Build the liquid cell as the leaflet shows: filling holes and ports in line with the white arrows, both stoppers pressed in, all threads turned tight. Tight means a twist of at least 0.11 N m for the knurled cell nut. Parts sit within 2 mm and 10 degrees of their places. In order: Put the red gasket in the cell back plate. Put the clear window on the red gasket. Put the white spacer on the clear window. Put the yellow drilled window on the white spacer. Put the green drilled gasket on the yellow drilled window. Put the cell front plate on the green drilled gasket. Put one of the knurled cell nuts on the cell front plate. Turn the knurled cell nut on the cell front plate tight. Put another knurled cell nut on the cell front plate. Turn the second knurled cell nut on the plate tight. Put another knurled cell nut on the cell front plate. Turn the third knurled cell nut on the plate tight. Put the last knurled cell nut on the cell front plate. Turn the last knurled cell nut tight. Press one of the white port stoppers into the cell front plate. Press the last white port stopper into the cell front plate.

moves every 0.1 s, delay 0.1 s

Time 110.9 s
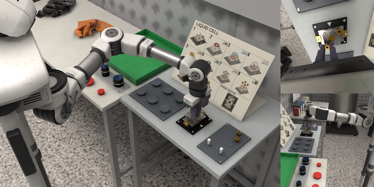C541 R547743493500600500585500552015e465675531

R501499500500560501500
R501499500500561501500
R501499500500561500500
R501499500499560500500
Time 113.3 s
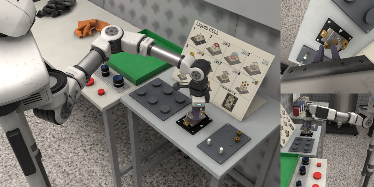C541 R547743493500600500480500598022e465670530

R500500500500440500500
R500500500500440500500e500493498
R500500499500440500500
R500500500501440500500
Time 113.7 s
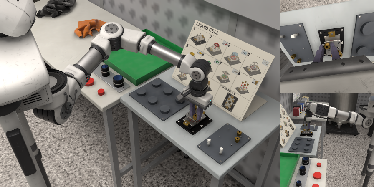C541 R547743493500600500414500551022e465667529

R500500500501440500500
R499500500500440500500
R500500500500440500500
R500500500500440500500
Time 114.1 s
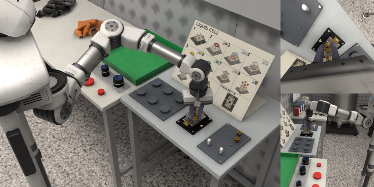C541 R547743493500600500404500471022e465662527

R500500500500444500486
R499500500500463500500
R500500500500484500500
hold
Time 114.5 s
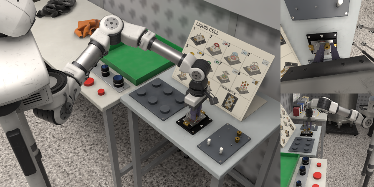C541 R547743493500600500441500420016e466658526

hold
hold
R500500500500524500500
R500500500500547500500e500514506
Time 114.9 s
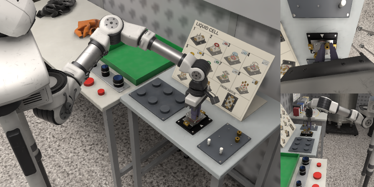C541 R547743493500600500434500425016e466659526

R500500500500559500500
R500500500500560500500
R500500500500560500500
R500500500500560500500
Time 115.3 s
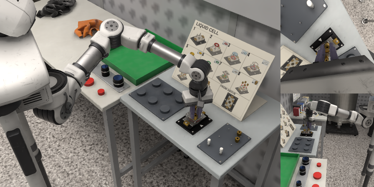C541 R547743493500600500400500498016e465664528

R500500500499560500500
R500500500499560501500
R500500500500560501500
R500500500500561500500
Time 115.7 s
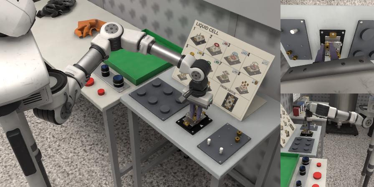C541 R547743493500600500431500573016e465669530

R500499500500561500500
R500499500500560500500
R500499500500560500500
R500499500500561500500
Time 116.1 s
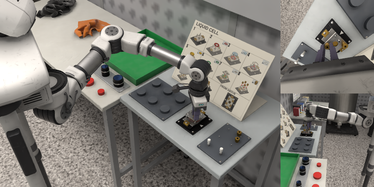C541 R547743493500600500508500600016e465672531

R500499500500561500500
R500499500500560500500
R500500500500560501500
R500500500500561501500
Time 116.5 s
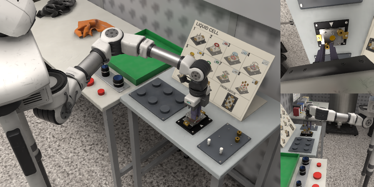C541 R547743493500600500579500561016e465675531

R501500500500561500500
R501500500499561500500
R501500501500561500500
R501500501500557500500
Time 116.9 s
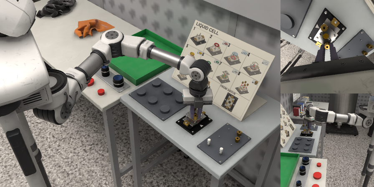C541 R546743493500600500598500482016e465678532

R501500500500538500500
hold
hold
hold
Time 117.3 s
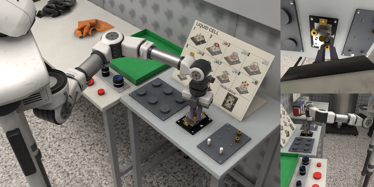C541 R547743493500600500587500451015e465678532

R500500499500500500511
hold
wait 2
R500500500
hold
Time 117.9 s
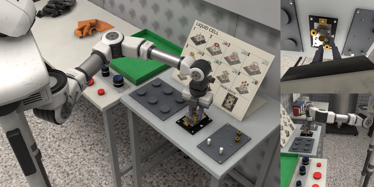C541 R547743493500600500587500451026e465678532

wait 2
R501494500500499500500
R503488499500496500500
R508487497500487499500
R513490495500476500500
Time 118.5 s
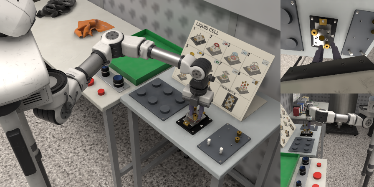C541 R547740493500600500589500454026e466677531

R518495492500466500500
R522498491500460500500
R523501491500457500500
R524500491500455500500
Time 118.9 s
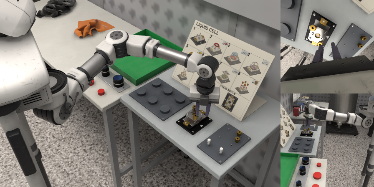C541 R555738490500600500600500501026e473675526

R524500491500455499500
R524500491501455499500
R524501491501456500500
R524500491500456500500
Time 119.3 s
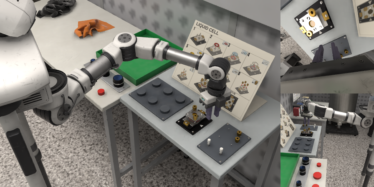C541 R565738487500600500580500560026e482674518

R523501491500456499500
R523500491500455499500
R523500490500455500500
R524500491500456500500
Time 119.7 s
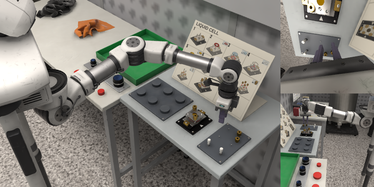C541 R574738484500600500530501595026e489675510

R524502491501458500500
R523503491501460499500
R522508491500466499500
R520512492500474499500
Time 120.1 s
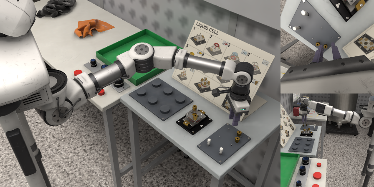C541 R584739480500600500473500596026e497677500

R514514494500485500500
R508511497
R503506500
R501502500
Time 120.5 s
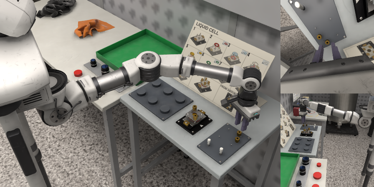C541 R589744479500600500456500590026e500680494

hold
hold
hold
R500506500500499500500
R501512500500498500500
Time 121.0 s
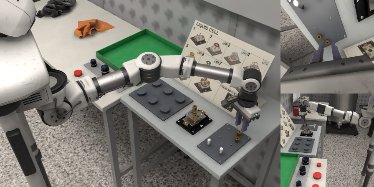C541 R589745478500600500456500590026e500680494

R501518500500498500500
R501518500
R500515500500499500500
R500510500
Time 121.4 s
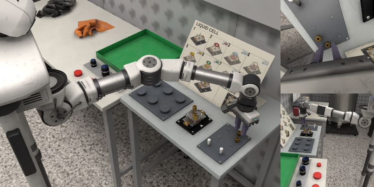C541 R589752478500600500454500589026e501684494

R500505500
hold
hold
R500500501500500500473
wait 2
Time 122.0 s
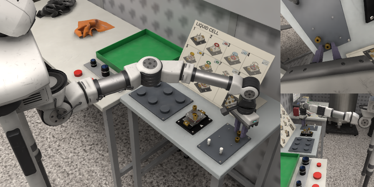C541 R589753478500600500454500589026e501685494

hold
hold
hold
hold
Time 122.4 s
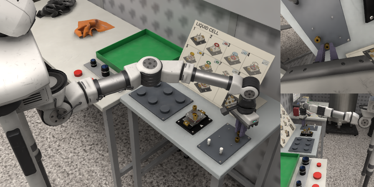C541 R589753479500600500454500589015e501685494

hold
R500494500
R500486500
R500473500
R499465500500499500500
R493464503500493500500
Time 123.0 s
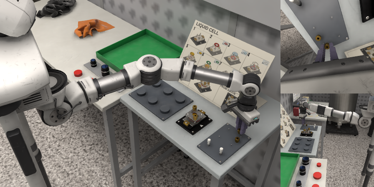C541 R589746479500600500454500589015e500680494

R485470507500484500500
R475482513500474500500
R468493516500466500500
R463499518500461501500
